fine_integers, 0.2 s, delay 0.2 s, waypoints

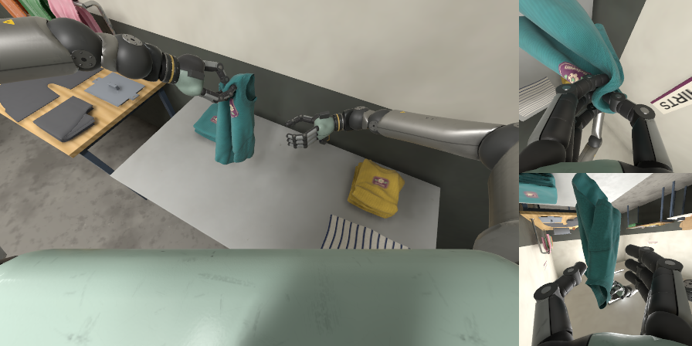R 594 -114 1124, -3 97 -25, -100 -2 2, 59, tips 0 -39 145, 23 37 147, 0 37 147, -23 37 147. L 602 91 1300, 40 -72 -57, 67 -19 72, 1, tips 0 3 141, 23 -4 145, 0 -15 148, -23 0 143. Base. Head 0 60. Camera 123 0 1645, 49 0 -87, 0 -100 0
59406,-11380,112417,-14052,13884,11086,5862,0,-3885,14517,2303,3735,14679,0,3747,14707,-2303,3747,14690,60196,9110,130043,18937,10692,-50,93,0,327,14122,2303,-449,14526,0,-1537,14832,-2303,49,14262,0,0,0,8,10499

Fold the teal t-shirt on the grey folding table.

58410,-11426,112190,-14268,12950,12000,5753,0,-3871,14519,2303,3722,14680,0,3711,14704,-2303,3712,14687,58887,8545,130052,20457,7550,-1929,0,0,-1023,13307,2303,342,14055,0,458,14036,-2303,206,14136,-19,-16,1,17,10473
